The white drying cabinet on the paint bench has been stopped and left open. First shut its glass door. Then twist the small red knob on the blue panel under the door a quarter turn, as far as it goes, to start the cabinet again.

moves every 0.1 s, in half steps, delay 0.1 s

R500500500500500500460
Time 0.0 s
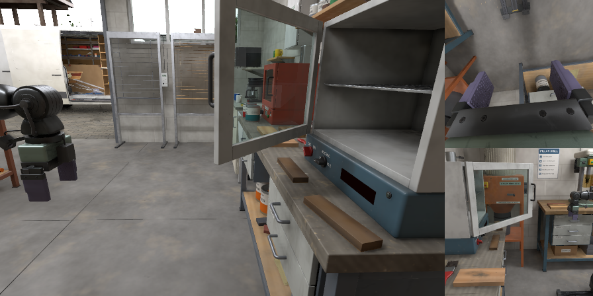C516 R408563377500600500496500600094e383514375

R502500507501498498460
R504500517501496496460
R506500534500492494460
R510500553502486490460
R513498573503480486460
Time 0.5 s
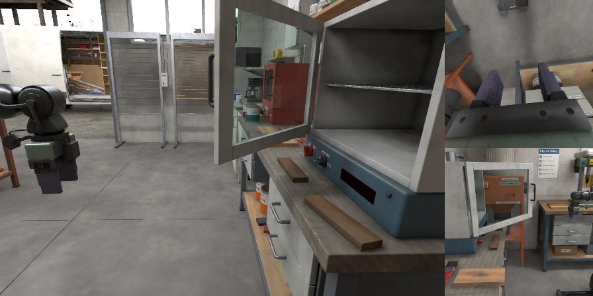C516 R409563383504600500491500600052e383514378

R512498586503478482460
R507496593505476482470
R502496595506476483500
R500494596506476483500
R496492595506476483500
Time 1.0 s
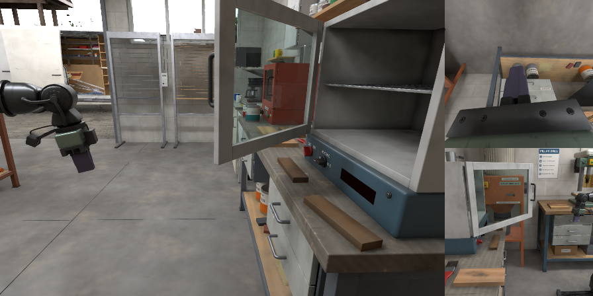C516 R411562407519598506470500595000e379514394

R492492587506478483500
R490494577508482486500
R492496559506486490500
R494496538505490493500
R497496520
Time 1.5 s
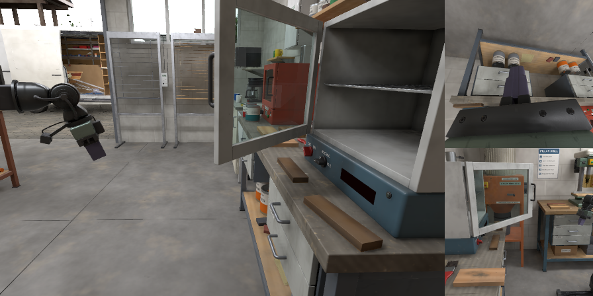C516 R410561427529595515454500589000e373515408

R498498506501498498500
R500500500
hold
hold
B503500500
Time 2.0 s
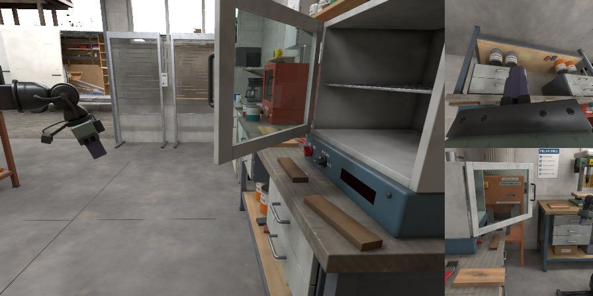C516 R409560429530594516453500588000e372515410

B512500500
B523500500
B534500500
B544500500
B552500500
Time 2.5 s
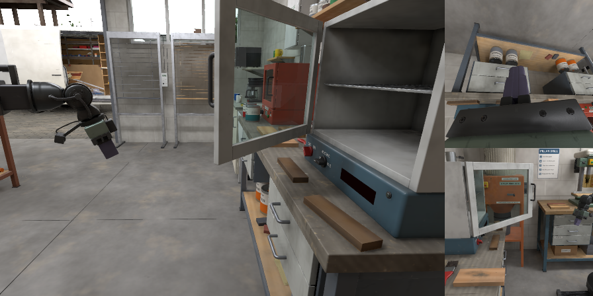C516 R421560429530594516453500588000e381515410

B558500500
B562500500
B564500500
B565500500
B563500500
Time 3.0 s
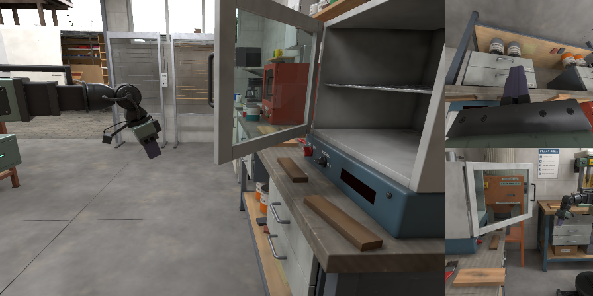C516 R458560431530594516453500588000e421515411

B558499500
B551499500
B544501500
B535501500
B525499500
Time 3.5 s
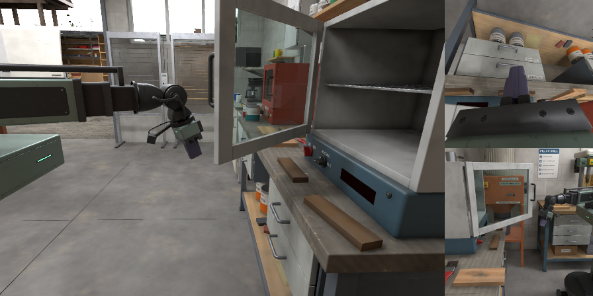C516 R484561432530594516453500588000e445515412

B513499500
hold
hold
hold
hold
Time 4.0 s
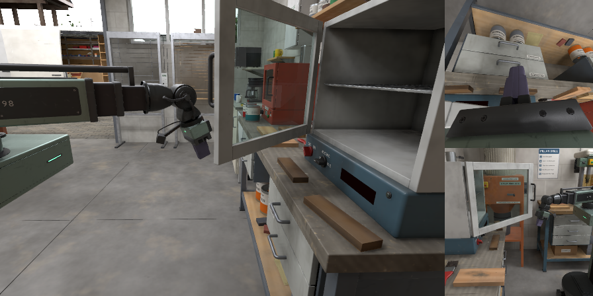C516 R488560432530594516453500588000e451515412

hold
hold
R504498501501504498500
R507496503502510494500
R513494505504518491500
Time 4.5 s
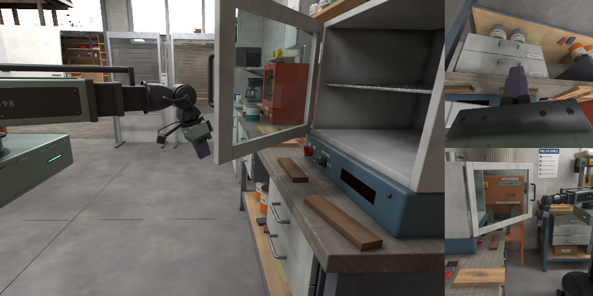C516 R489560432532594516455500589000e452515412

R519492505505526487500
R525490503506530485500
R526488499506532485500
R526486495504532484500
R523486490502532484500
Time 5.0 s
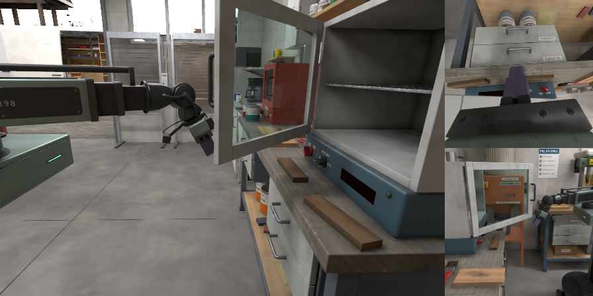C516 R496557432548587508483500599000e451515416

R523486485502532484500
R523486479502532484500
R523484474499532485500
R522484470498532484500
R522486464497534486500
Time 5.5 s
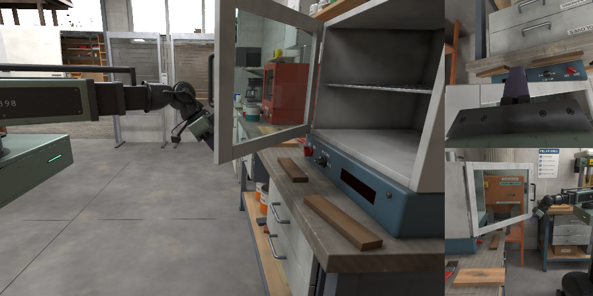C516 R502553426561579491514500599000e451515417

R525486456498534489500
R527490452497528490500
R529494453498520495500
R537498452499508497500
R548498452498496499500
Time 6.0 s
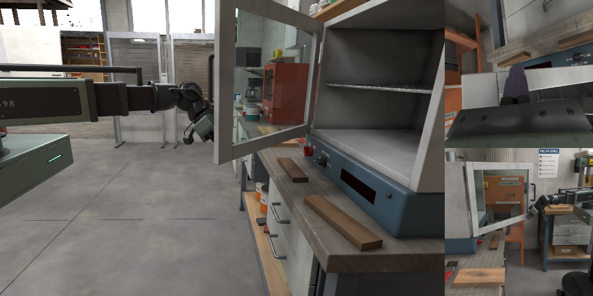C516 R510551413562575477535500594000e458515413

R563500447498490499500
R575500443500488500500
R582500441500486500500
R585500445500486500500
R589498451500486500500
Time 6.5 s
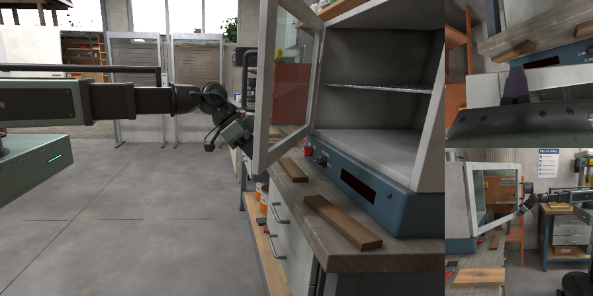C516 R529551399564575483525500597000e471515402

R592498456500486500500
R592500460501486498500
R595500465501488498500
R595500470498488499500
R597498475498486499500
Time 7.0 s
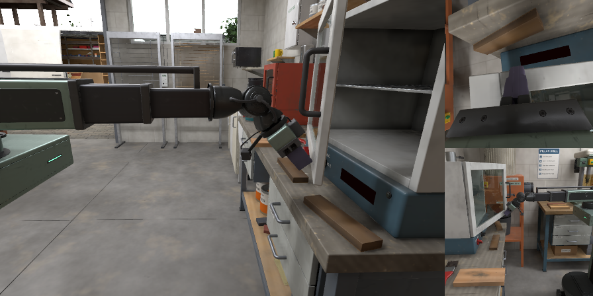C516 R555551388566575492513500599000e495515389

R596498479500486500500
R592498484500486500500
R581500490501488498500
R566500495501490498500
R548500497500492500500
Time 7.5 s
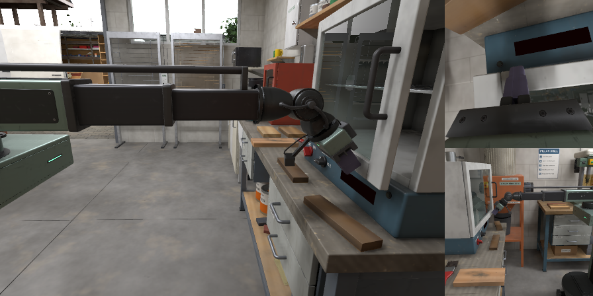C516 R581551383567574501499500600000e523515381

R535498498
R522498500500498500500
R511498500
R504500500
hold
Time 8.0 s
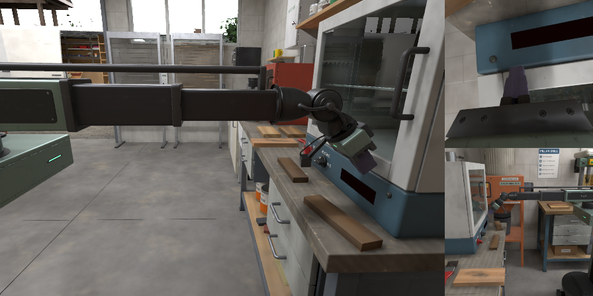C516 R586551383567574502497500600000e529514380

hold
hold
hold
hold
hold
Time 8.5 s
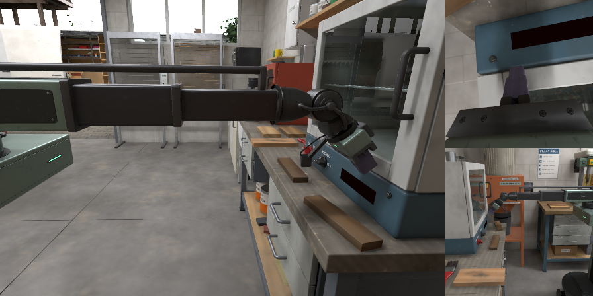C516 R587551383567574502497500600000e529514380

R498500499
hold
hold
hold
R489500502500498500500
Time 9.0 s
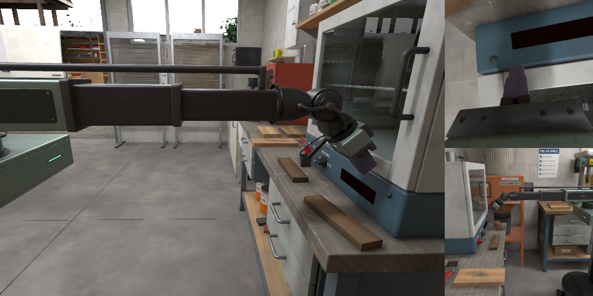C516 R586551383567574502497500600000e529514380

R475500503496494499500
R466496511480480497500
R460496521462464494500
R459492534450452492500
R464488544442446491500
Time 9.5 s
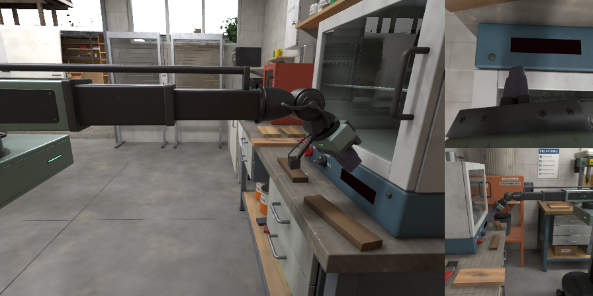C516 R578550386569572501477521595000e521515382

R471486553435444490500
R477484560433446490500
R480484563433450491500
R484482565433450491500
R489480569430452493500
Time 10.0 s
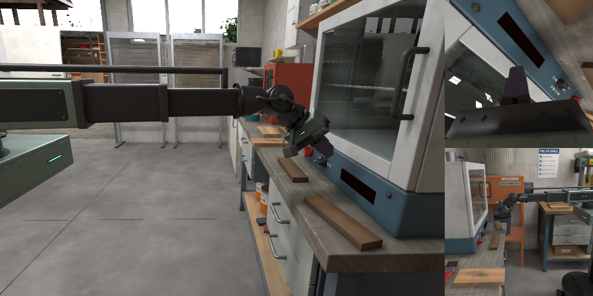C516 R571546402576564495443570543000e510515397

R490480571428456492526
R493482574427458494500
R494482577427458496500
R496480578424460497500
R495480580423462499500
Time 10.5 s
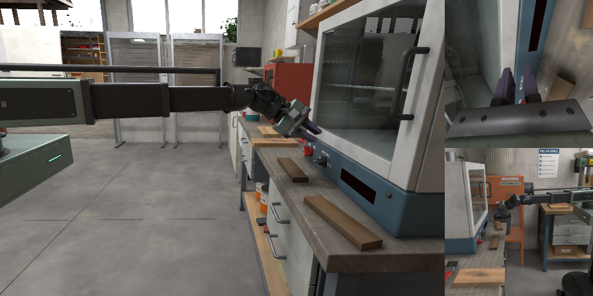C516 R569541423583554487445575463024e505514418

R496480582423466500500
R498480583422468502500
R501480586421468504500
R503480587421470506500
R504482591420472508500
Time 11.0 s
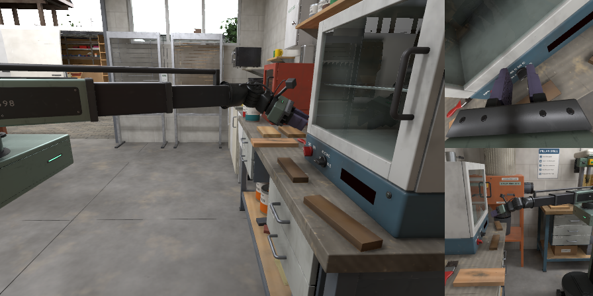C516 R568535446588543478466521408026e504514442

R505482594421472511500
R506484596422474513500
R508486597424476514500
R511490590433478513500
R509494576448482512500
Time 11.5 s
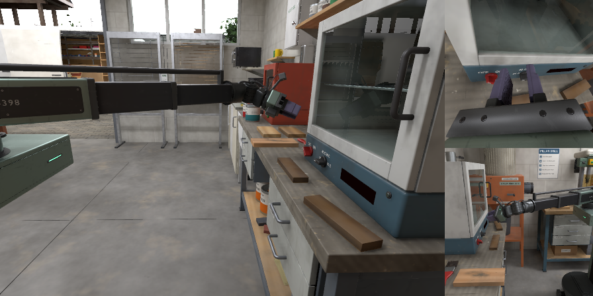C516 R570531472590534471492449414026e506514469

R508498552464488510500
R505500532479492505500
R504500512490496503500
hold
R500498500
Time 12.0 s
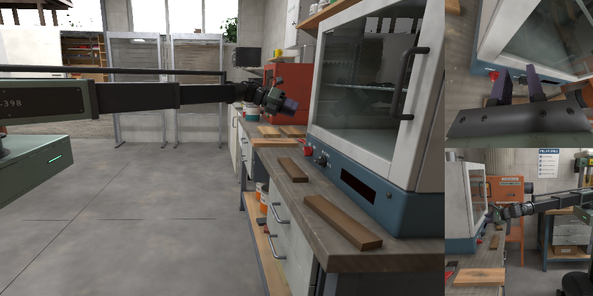C516 R572531483590532470503429430026e508515481

hold
R500500500
R500508500e500508500
R500520500e500520500
R500534500e500534500
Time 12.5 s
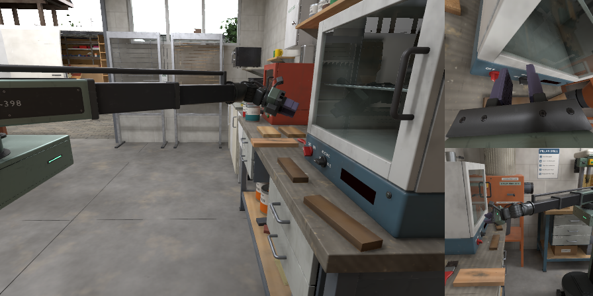C516 R571532483590533471503429429026e508515481

R500546500e501540498
R500554500e503544499
R500556500e503544499
R500550500e501542498
R500550500500500496500e501542498
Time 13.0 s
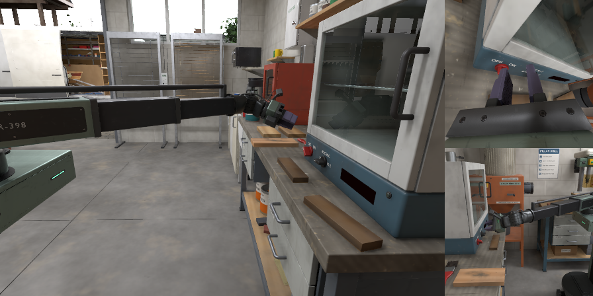C516 R572545483589534471504430429026e509529481

R500550500e500542500
R500550500e500542500
R500548500e500542500
R500550500e500542500
R500550500e500542500
